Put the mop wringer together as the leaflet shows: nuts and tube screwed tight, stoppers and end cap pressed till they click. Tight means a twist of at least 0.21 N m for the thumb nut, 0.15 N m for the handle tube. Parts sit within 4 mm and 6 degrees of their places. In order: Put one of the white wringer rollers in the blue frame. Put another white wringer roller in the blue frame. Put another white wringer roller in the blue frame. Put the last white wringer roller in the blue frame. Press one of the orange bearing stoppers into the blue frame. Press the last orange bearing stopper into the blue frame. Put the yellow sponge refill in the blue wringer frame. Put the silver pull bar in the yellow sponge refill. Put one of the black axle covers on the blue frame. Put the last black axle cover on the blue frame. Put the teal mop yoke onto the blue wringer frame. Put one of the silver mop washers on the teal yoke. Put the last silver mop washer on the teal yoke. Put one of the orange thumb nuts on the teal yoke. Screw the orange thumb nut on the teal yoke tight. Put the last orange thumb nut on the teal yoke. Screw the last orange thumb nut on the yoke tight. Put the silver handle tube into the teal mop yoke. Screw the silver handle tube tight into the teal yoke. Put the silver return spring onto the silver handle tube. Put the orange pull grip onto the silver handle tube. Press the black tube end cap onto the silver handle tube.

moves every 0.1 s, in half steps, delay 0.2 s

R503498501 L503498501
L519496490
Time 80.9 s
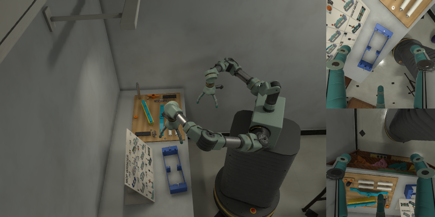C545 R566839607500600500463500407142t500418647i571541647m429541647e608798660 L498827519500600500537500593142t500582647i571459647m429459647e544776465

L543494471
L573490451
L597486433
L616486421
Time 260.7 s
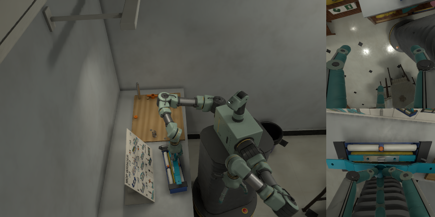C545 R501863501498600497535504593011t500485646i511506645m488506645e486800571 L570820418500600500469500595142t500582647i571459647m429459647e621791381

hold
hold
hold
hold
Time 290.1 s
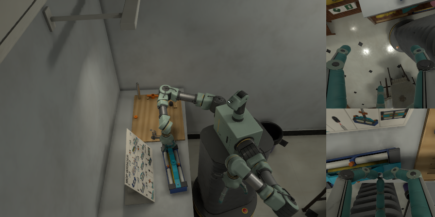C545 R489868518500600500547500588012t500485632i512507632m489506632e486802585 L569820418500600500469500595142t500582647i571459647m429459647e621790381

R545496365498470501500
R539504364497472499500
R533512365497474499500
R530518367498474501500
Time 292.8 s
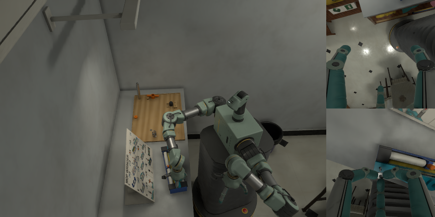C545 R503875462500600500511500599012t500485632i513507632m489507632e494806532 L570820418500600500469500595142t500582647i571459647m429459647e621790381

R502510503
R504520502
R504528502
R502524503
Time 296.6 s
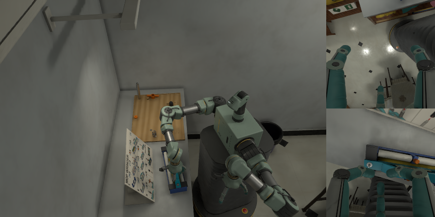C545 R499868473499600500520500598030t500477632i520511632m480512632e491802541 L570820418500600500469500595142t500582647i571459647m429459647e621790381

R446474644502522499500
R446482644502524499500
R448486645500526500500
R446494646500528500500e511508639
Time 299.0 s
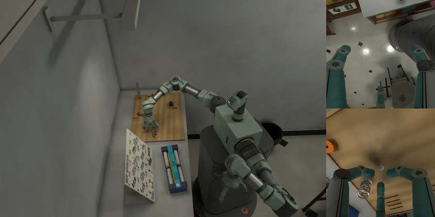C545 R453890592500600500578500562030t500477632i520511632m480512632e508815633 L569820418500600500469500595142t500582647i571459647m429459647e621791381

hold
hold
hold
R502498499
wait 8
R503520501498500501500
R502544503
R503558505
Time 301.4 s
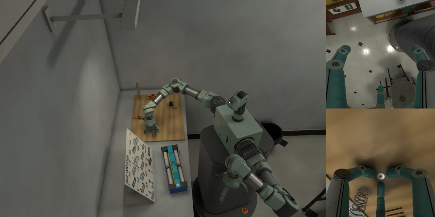C545 R454900592499600500578501562029t500478632i520511632m481512632e507819632 L570820418500600500469500595142t500582647i571459647m429459647e621791381

Rt500503500i496498500m504497500
Rt500503500i496498500m504497500
Rt500503500i496498500m504498500
Rt500504500i496498500m504498500
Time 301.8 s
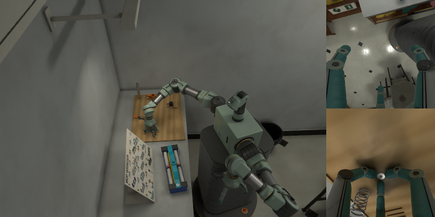C545 R453900592499600500578501562018t500483632i515509632m485509632e507819632 L569820418500600500469500595142t500582647i571459647m429459647e621791381

Ri496498501m504498501
R504498502t500499500i500500501m500500501
R504492502t500501499i498498498m502498498
R502486503t500503497i496498496m504498496
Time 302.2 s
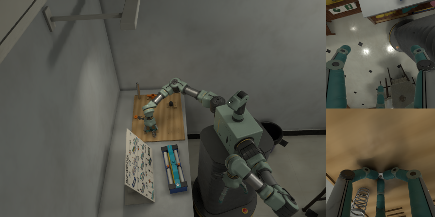C545 R453900592499600500578501562012t500486633i512507633m488507633e507819632 L570820418500600500469500595142t500582647i571459647m429459647e621791381

R501478502t500503498m504498497
R503472501t500504498i495498497
R503470501
R503466501e498482501
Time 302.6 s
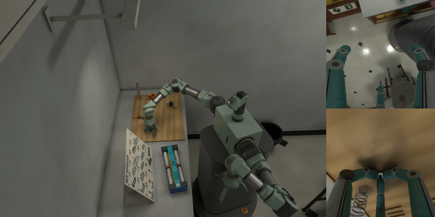C545 R454899592500600500578500562012t500485632i512507632m488507632e508819633 L569820418500600500469500595142t500582647i571459647m429459647e621791381

R502462499m504497497e498480497
R502458499e499478498
R502456499
R501464502
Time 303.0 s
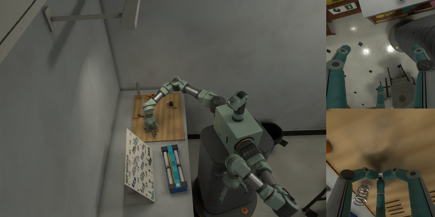C545 R454893592500600500578500562012t500486633i512507632m488507632e508815633 L569820418500600500469500595142t500582647i571459647m429459647e621791381

hold
R503490501
hold
hold
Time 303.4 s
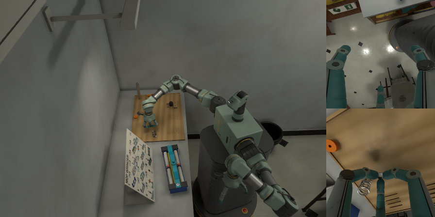C545 R454888592500600500578501562012t500486633i512507632m488507632e509813634 L569820418500600500469500595142t500582647i571459647m429459647e621791381

R513476484500494500500
R526456463500488500500
R547448433500480500500
R562456409500476500500
R571464390500470500500
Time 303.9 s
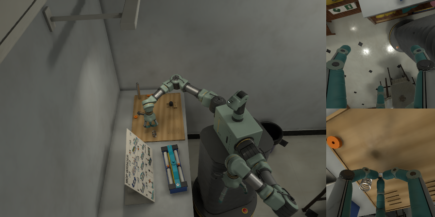C545 R455885590500600500576500564012t500486633i512507632m488507632e509812634 L569820418500600500469500595142t500582647i571459647m429459647e621791381

R576470383500468500500
R575472378500466500500
R575472378499466498500
R577472381499468498500
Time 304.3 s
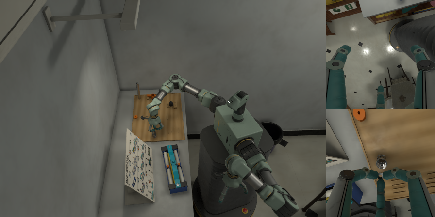C545 R467878570499600500563501577012t500486633i512507632m488507632e504808628 L569820418500600500469500595142t500582647i571459647m429459647e621791381

R581472386499468498500e455480424
R578478398500472500500e458478422
R573484411500474500500
R559498430500480500500
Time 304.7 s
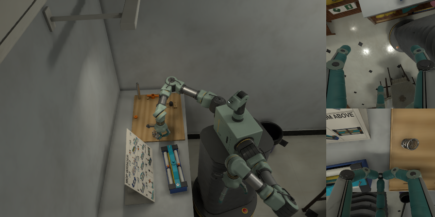C545 R478874552500600500549500587012t500486633i512507632m488507632e498806619 L569820418500600500469500595142t500582647i571459647m429459647e621791381

R543510450499486498500
R526514471
hold
hold
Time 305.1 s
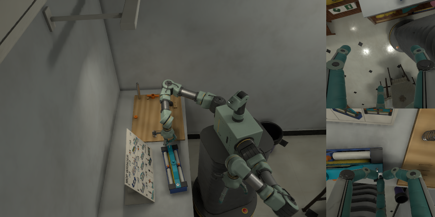C545 R489874538500600500537500593012t500486633i512507632m488507632e492805607 L570820418500600500469500595142t500582647i571459647m429459647e621791381

hold
hold
hold
hold
R499498503
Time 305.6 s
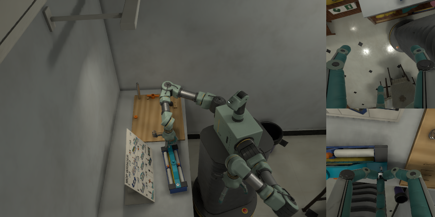C545 R490875537500600500537500593012t500486633i512507632m488507632e492805606 L569820418500600500469500595142t500582647i571459647m429459647e621791381

hold
R501498504
hold
hold
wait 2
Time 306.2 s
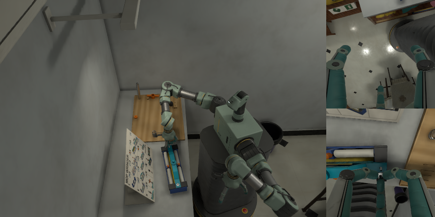C545 R490875537500600500537500593012t500486633i512507632m488507632e492805607 L569820418500600500469500595142t500582647i571459647m429459647e621791381

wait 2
R502510503
R504522502
R505528504
R502524503
R501518502
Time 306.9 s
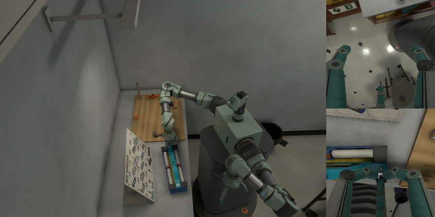C545 R490877537500600500537500593012t500486633i512507632m488507632e492806607 L570820418500600500469500595142t500582647i571459647m429459647e621791381

R501512502
R501510502
R501510502
R501512502
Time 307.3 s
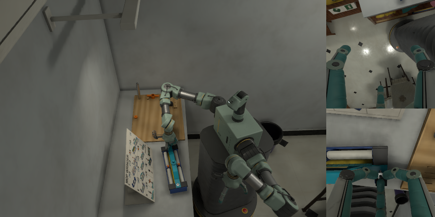C545 R490880537500600500537500593012t500486633i512507632m488507632e492809606 L569820418500600500469500595142t500582647i571459647m429459647e621791381

R501514502
R501514502
R501514502
hold
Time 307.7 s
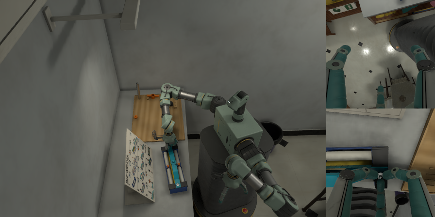C545 R490883537500600500537500593012t500486633i512507632m488507632e491810606 L569820418500600500469500595142t500582647i571459647m429459647e621791381

hold
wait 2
Rt500502499i498498499m502498499
Rt500501500i499500500m501500500
Rt500498500i501501500m499501500
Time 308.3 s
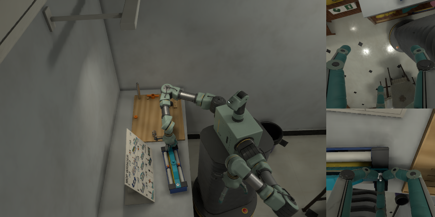C545 R490885537500600500537500593012t500486633i512507632m488507632e491811606 L569820418500600500469500595142t500582647i571459647m429459647e621791381

Rt500497500i503502500m497502500
Rt500495500i504502500m496502500
Rt500493500i507504500m493504500
Rm494503500
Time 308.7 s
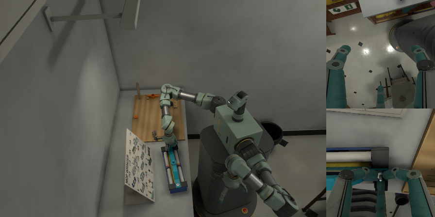C545 R490885537500600500537500593014t500484633i513508632m488508632e491811606 L569820418500600500469500595142t500582647i571459647m429459647e621791381

hold
hold
hold
R501496502
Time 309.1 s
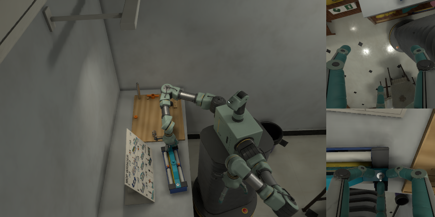C545 R490885537500600500537500593029t500477633i520512632m480511632e491811606 L569820418500600500469500595142t500582647i571459647m429459647e621791381

R501492502
R501484502
R502472503
R502452503500504500500
R501426509500512500500
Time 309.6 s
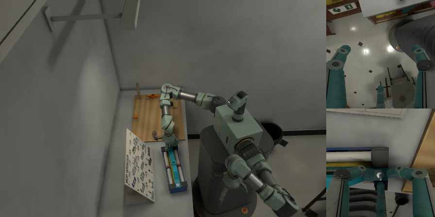C545 R490884537500600500537500593030t500477633i520512632m480511632e491811606 L569820418500600500469500595142t500582647i571459647m429459647e621791381

R497402524501520502500t500493500i506503500m494503500
R490386547500526500500
R474384573500530500500t500493500i506503500m494504500
R453394589500534500500t500493505i511506509m489506509
